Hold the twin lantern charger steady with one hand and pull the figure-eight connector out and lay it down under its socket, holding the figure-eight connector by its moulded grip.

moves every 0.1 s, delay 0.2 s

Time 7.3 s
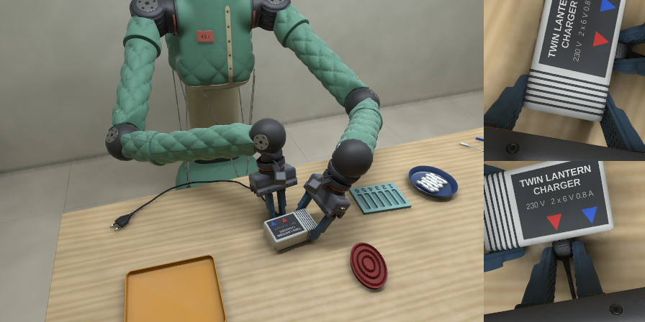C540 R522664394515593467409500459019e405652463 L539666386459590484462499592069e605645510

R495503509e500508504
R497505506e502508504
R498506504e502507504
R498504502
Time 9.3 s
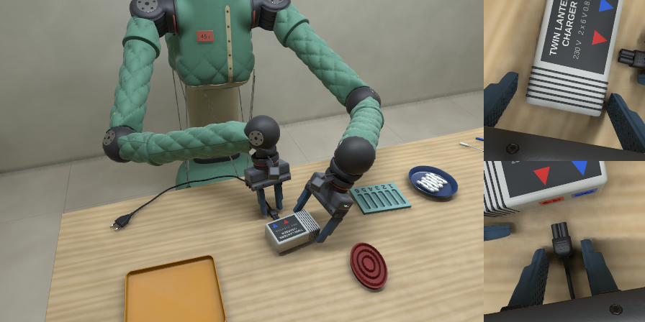C540 R519663401514594468409500459036e401654464 L541662386460590482459500591094e607644511

R491446518e486455483 L522449511
R492454517e491465487 L518454510
R493463512e494473491 L514465508500500500500
R496478508e497482494 L508479505
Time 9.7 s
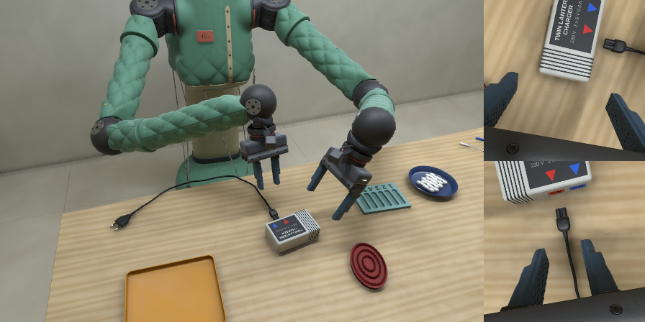C540 R516644407514594468409500459036e395637458 L550643390460590482459500591094e613635512

R498489504 L502491502
hold
R499499501
hold
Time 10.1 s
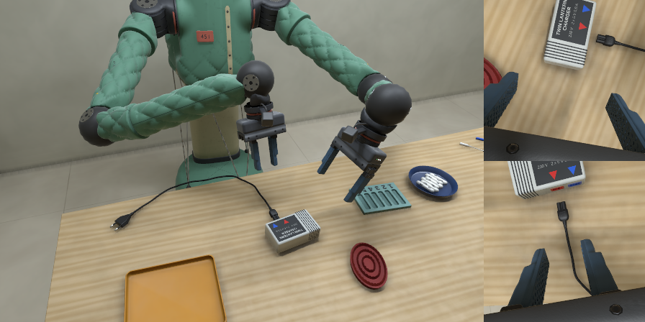C540 R514636410514594468409500459036e394632456 L553636391460590482459500591094e614633512

hold
hold
L499498501
hold
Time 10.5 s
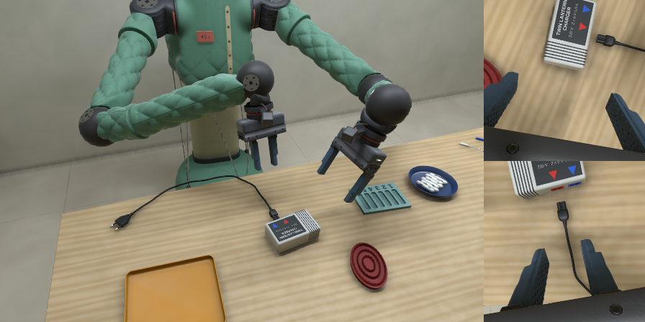C540 R514636410514594468409500459036e394632456 L553636391460590482459500591094e614633512

hold
hold
hold
hold
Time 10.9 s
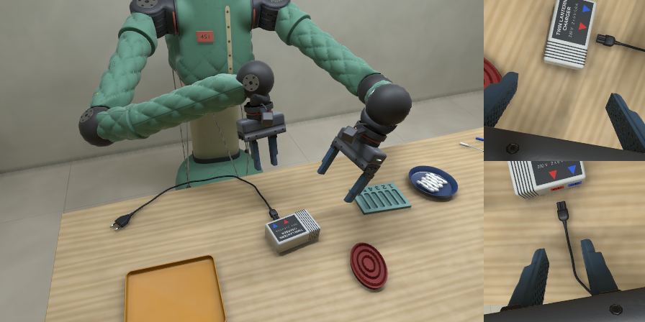C540 R514636410514594468409500459036e394632456 L553636391460590482459500591094e614633512

done
